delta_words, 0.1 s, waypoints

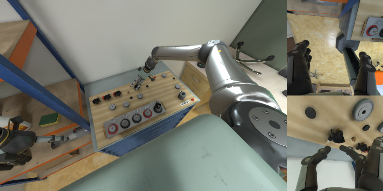R -41 606 584, -43 90 7, -41 -13 -90, 22, tips 0 -20 145, 23 99 132, 0 19 146, -23 102 130. L -408 445 55, 0 100 0, 90 0 43, 126, tips 0 76 145, 23 -74 147, 0 -74 147, -23 -74 147. Base. Camera 1550, 0 81 58, 100 0 0

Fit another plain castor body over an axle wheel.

R down 5 tipaway 0 close 1t500501500i500503497m500500501r500499500 L right 0 B500500500
